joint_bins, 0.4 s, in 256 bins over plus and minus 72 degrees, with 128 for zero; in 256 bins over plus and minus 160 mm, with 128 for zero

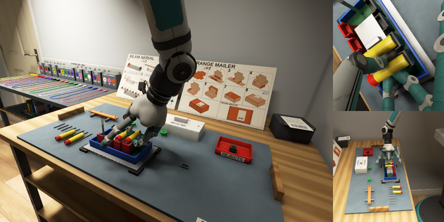R joints 22 43 107 42 44 47, 549 -71 78, 8 46 -88, -21 -86 -47, 16, tips 0 -16 146, 100 -33 140, 9 13 146, -10 13 145, -89 -29 145. Torso joints 796. Base. Camera 166 -254 338, 90 21 -38, 25 -97 5

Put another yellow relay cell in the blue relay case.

128 128 128 128 128 128 27 128 118 133 128 128 128 129 134 131 128 134 130 128 128 128 128 128 128 128
